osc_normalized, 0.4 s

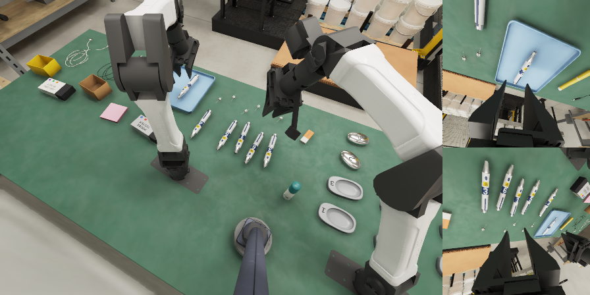R 293 115 169, 10 45 -89, -59 74 31, 30. L 337 461 122, 33 6 -94, -25 97 -2, 38. Camera -103 35 629, 43 26 -86, 52 -85 0

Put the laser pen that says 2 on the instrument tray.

[0.000, 0.000, 0.000, 0.000, 0.000, 0.000, 0.19, -0.103, -0.058, 0.046, -0.019, 0.024, 0.145, 0.00]
